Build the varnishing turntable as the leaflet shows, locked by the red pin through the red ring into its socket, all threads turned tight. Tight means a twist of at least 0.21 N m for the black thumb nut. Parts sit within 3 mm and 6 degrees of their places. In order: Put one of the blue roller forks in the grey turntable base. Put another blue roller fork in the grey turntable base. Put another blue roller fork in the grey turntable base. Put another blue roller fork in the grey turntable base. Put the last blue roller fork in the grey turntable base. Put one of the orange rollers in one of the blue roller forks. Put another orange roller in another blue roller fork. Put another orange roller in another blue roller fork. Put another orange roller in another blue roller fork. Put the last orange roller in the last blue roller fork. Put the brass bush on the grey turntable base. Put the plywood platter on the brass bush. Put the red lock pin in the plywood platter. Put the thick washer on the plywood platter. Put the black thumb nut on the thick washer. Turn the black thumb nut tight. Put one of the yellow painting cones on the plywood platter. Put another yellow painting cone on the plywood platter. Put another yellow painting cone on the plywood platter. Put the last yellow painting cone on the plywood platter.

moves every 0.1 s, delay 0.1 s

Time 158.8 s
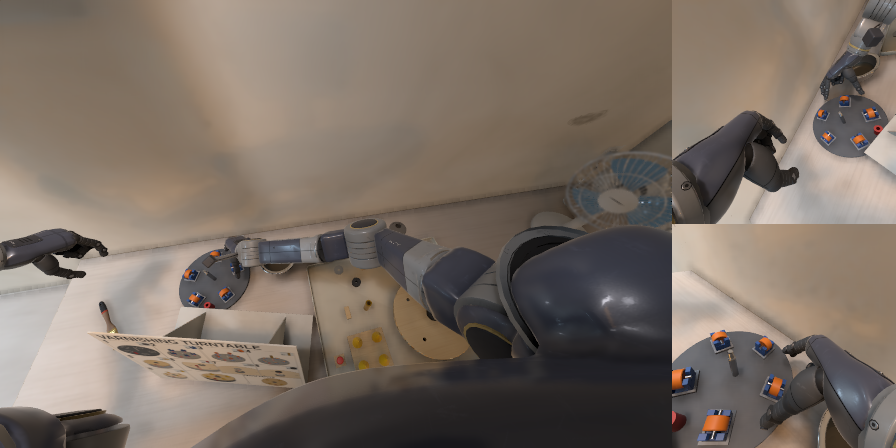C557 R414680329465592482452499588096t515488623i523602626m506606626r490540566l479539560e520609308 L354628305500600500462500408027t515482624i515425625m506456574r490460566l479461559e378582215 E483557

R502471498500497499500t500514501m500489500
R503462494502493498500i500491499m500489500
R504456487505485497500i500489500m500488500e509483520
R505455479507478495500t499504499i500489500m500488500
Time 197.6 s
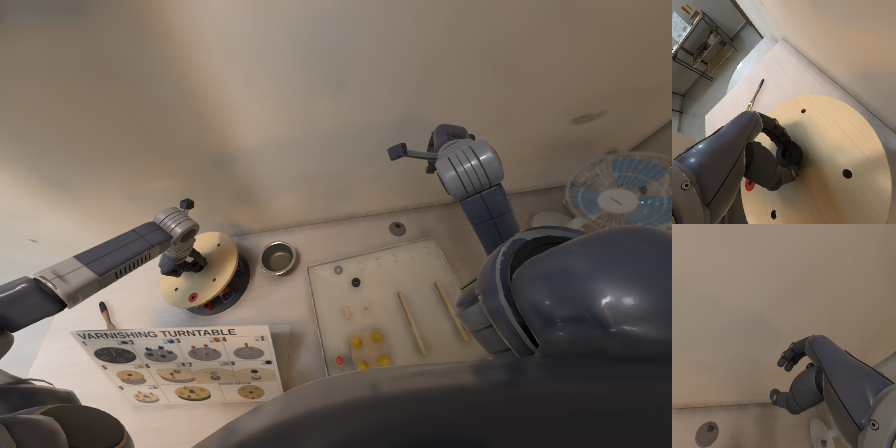C557 R559593356513591540527458587036t515521624i523572625m507572625r490540566l478539559e595612285 L392665317517598502597482517036t515479624i523428626m506429625r490457556l478459551e381579255 E483557

L499514499
L501507499
hold
hold
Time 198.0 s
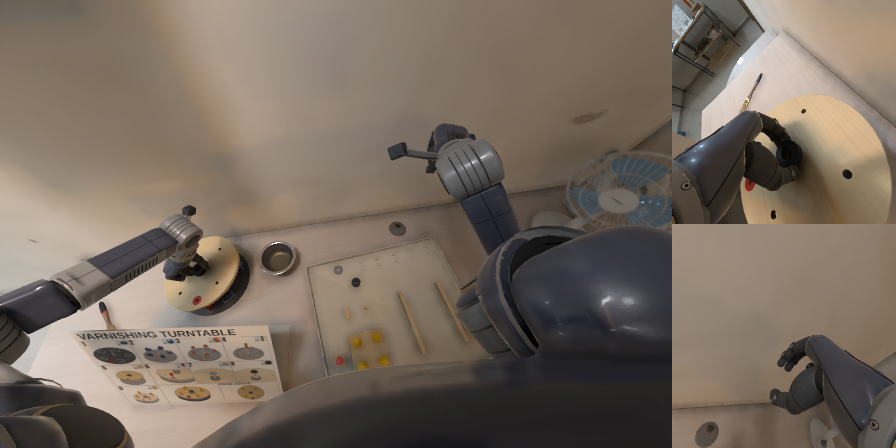C557 R559593356513591540527458587036t515521624i523572625m507572625r490540566l478539559e595612285 L392670317517598502597483518036t515479624i523428626m506429625r490457556l478459551e381582255 E483557

hold
L501501498501501501500
L501503497502503501500
L502503497
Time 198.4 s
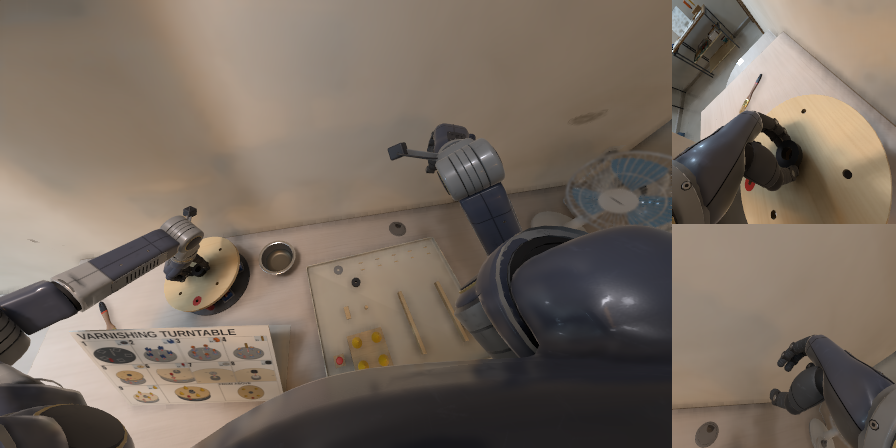C557 R559593356513591540527458587036t515521624i523572625m507572625r490540566l478539559e595612285 L392671317516599503597483515036t515479624i523428626m506429625r490457556l478459551e381582255 E483557

L501502499501501500500
L503501499
L505500500500500502500
L506500500499500506500
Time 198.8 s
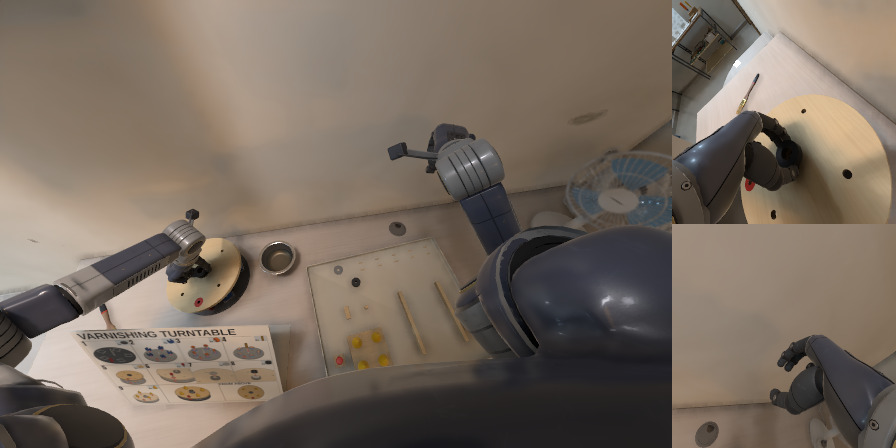C557 R559593356513591540527458587036t515521624i523572625m507572625r490540566l478539559e595612285 L393672317515599504598484515036t515479624i523428626m506429625r490457556l478459551e382583255 E483557

L505500500499500510500
L505501500498500511500
L504502500498500509500t501472492i499515496
L502501499499500505500e506500511
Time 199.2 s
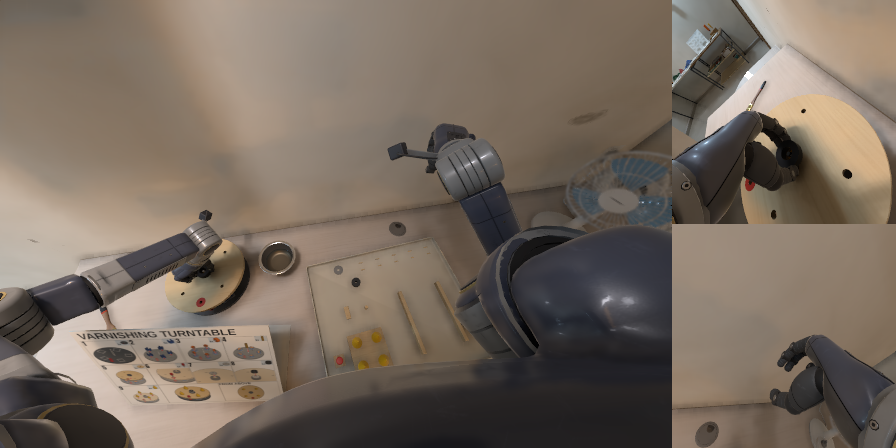C557 R559593356513591540527458587036t515521624i523572625m507572625r490540566l478539559e595612285 L394674317501600501599499515036t515479624i524428626m506429625r490457556l478459551e386585262 E483557

L501499499500500502500
hold
hold
L499501499500498499500
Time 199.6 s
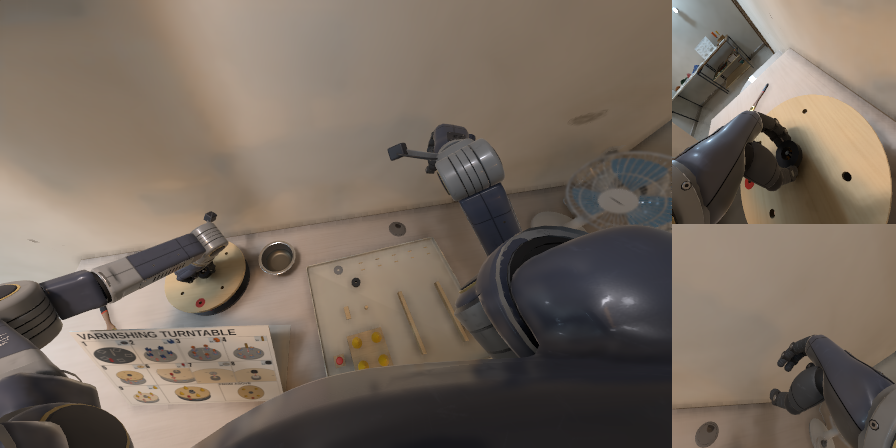C557 R559593356513591540527458587036t515521624i523572625m507572625r490540566l478539559e595612285 L394674317499600501599501515035t514479624i524429625m506429625r490457556l478459551e386585263 E483557

L499505499499497499500
L499508500
L500509500
L500506499
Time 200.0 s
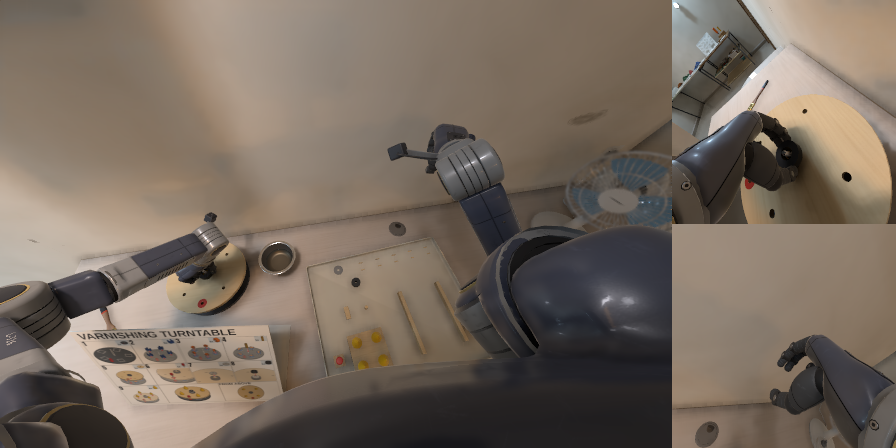C557 R558593356513591540527458587036t515521624i523572625m507572625r490540566l478539559e595612285 L394678317500600500598500517035t514479624i524429625m506429625r490457556l478459551e388587264 E483557

L500503498
Lt504472492
L501499499
hold
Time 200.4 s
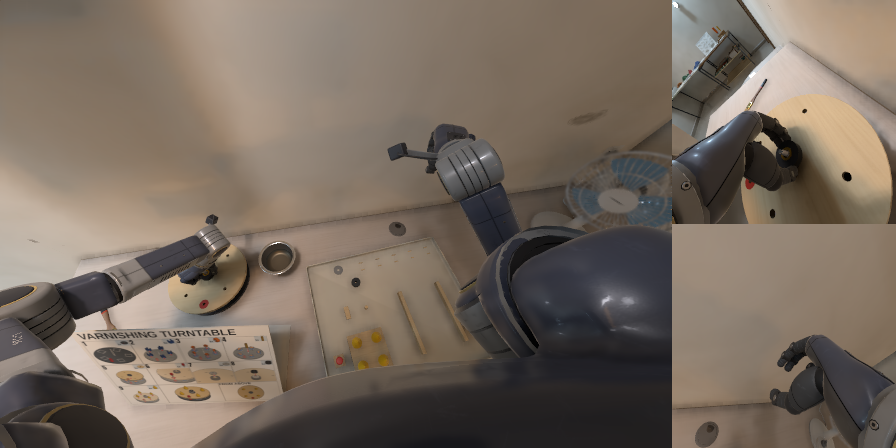C557 R559593356513591540527458587036t515521624i523572625m507572625r490540566l478539559e594612285 L394679317500600500598500517036t515479624i524429625m506429625r490457556l478459551e388588264 E483557

hold
L500499499
hold
hold
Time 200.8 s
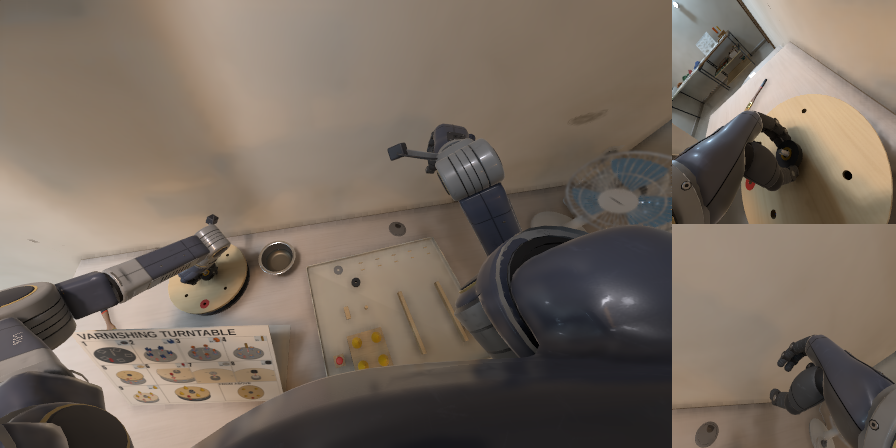C557 R558593356513591540527458587036t515521624i523572625m507572625r490540566l478539559e594612285 L394679317500600500598500517036t515479624i524429625m506429625r490457556l478459551e388588264 E483557

hold
hold
L500499499500501500500
hold
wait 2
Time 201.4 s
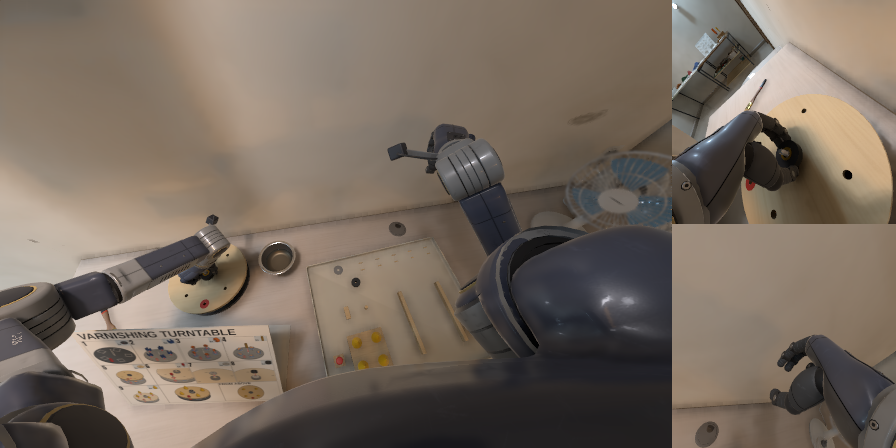C557 R558593356513591540527458587036t515521624i523572625m507572625r490540566l478539559e594612285 L394679317500600500599500516036t515479624i524429625m506429625r490457556l478459551e388588263 E483557

L500500499t501485497i499508498m500507498
Lt499500500i500501500m500501500
Lt500501500i500498500m500499500
Lt500502500i500497500m500497500
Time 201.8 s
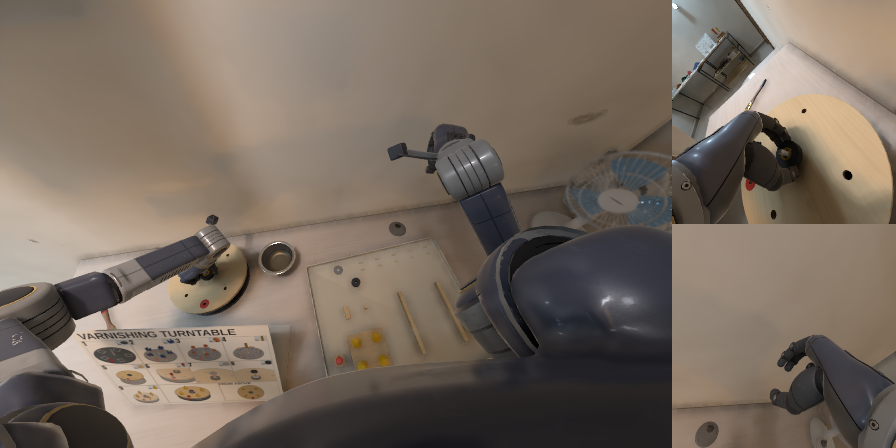C557 R558593356513591540527458587036t515521624i523572625m507572625r490540566l478539559e594612285 L394679317500600500599500516039t515482625i524427625m507428625r490457556l478459551e388588264 E483557

Lt500503500i500496500m500496500
Lt500506500i500493500m500492500r500501502l500501501
Lt500506500i500495500m500492500r501504503l501502505
Lm500493500r500501505l500501504
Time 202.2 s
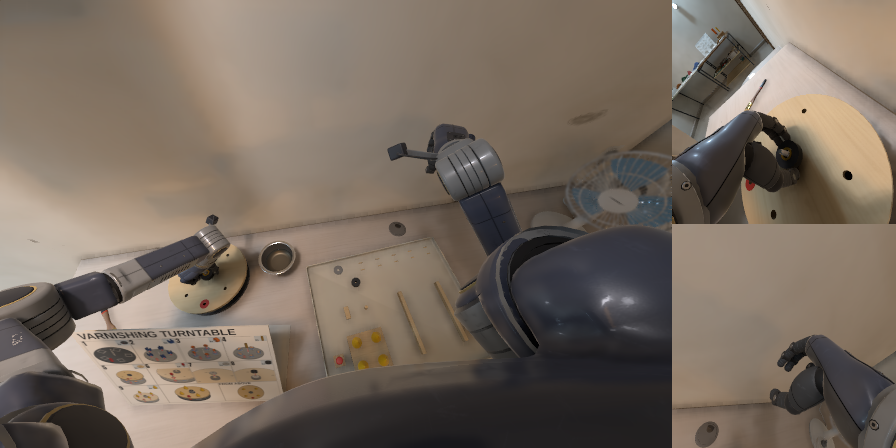C557 R558593356513591540527458587036t515521624i523572625m507572625r490540566l478539559e594612285 L394679317500600500599500516049t515486625i524422625m507422625r490458557l478459551e388588264 E483557

Lt500501500i499499500r500501504l500501503
Lt500499500r500499505l500500503
Lt500498500
Li500501500r500500504l501500504
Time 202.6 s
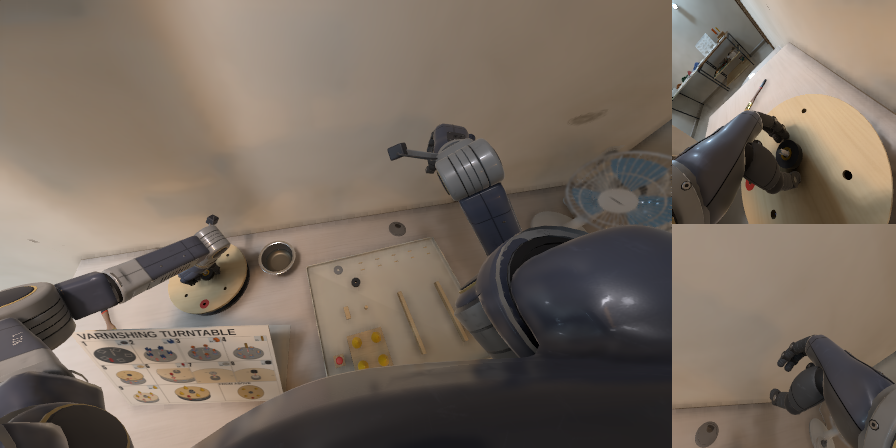C557 R558593356513591540527458587036t515521624i523572625m507572625r490540566l478539559e594612285 L394679317500600500599500516054t515488624i524420625m507418625r490459563l478461557e388588264 E483557

L500498499t500494500i500503500m500502500r500501502l501500502
L500497499t501490499i500505499m500505499r500500497l501500498
L500493500t500501500i500499500m500502500r500500501l500500501
L500489499
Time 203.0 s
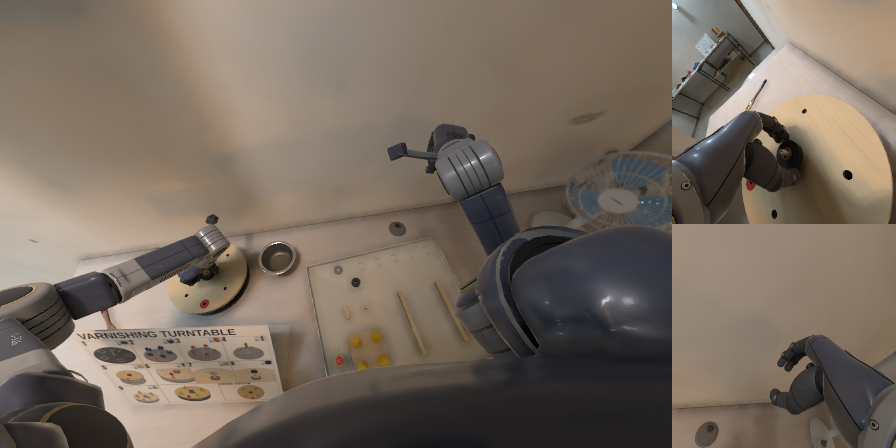C557 R558593356513591540527458587036t515521624i523572625m507572625r490540566l478539559e594612285 L394678317500600500599500516044t515481624i524424625m507421625r490459563l479461558e387587263 E483557

L500485499r500500502l500500502e496490501
L500484499
L500488499
hold
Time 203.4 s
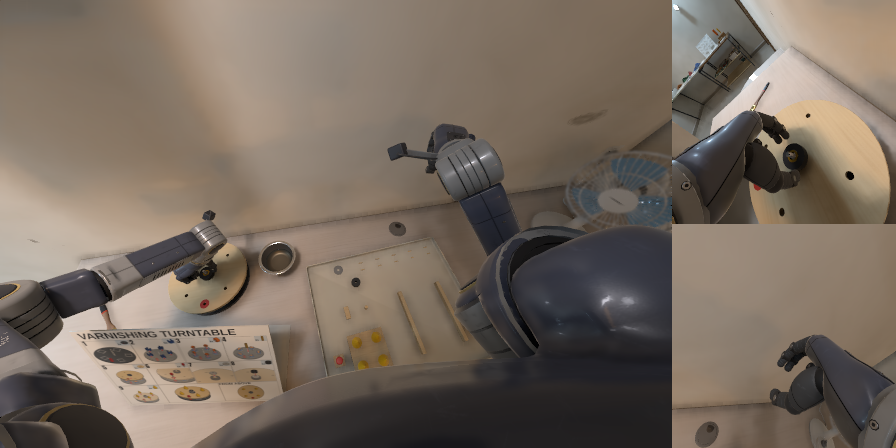C557 R558593356513591540527458587036t515521624i523572625m507572625r490540566l478539559e594612285 L394672317500600500599500516051t515486625i524420625m507420625r490459566l478461560e386584263 E483557

hold
hold
hold
hold
Le501508496
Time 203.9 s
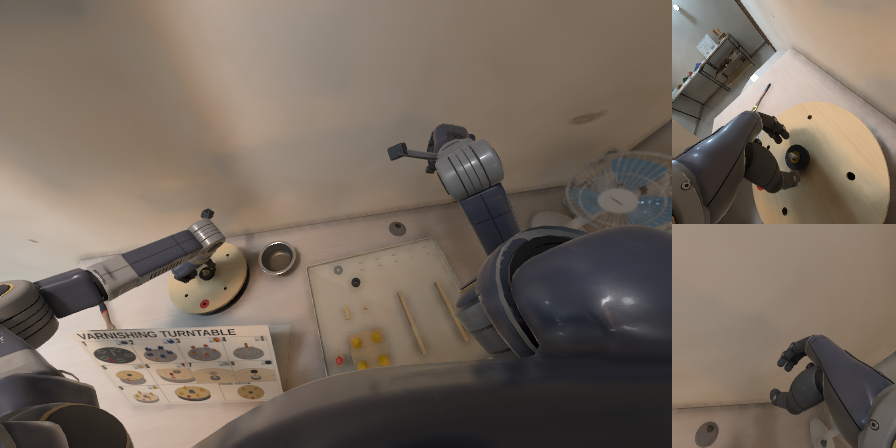C557 R558593356513591540527458587036t515521624i523572625m507572625r490540566l478539559e594612285 L394672317500600500599500516051t515487625i524420625m507420625r490459566l478461560e386584263 E483557

Le502516491
L500499499e503517491
hold
hold
